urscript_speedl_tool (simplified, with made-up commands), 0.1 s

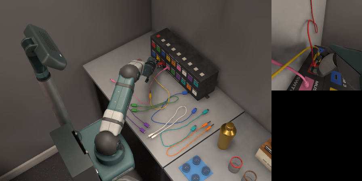R 74 1442 1360, 71 59 39, -47 -1 88, 7, tips 17 30 124, 17 60 125, 7 45 63. Base. Camera 1497, -5 78 62, 100 6 0

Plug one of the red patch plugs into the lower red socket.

speedl(in_tool([-0.005, -0.004, 0.013, 0.07, 0.03, 0.03]), a=5)
rq_move(255)
set_thumb([0.000, 0.000, 0.000])
set_index([0.000, 0.000, 0.000])
set_middle([0.000, 0.000, 0.000])
set_base([0.000, 0.000, 0.00])
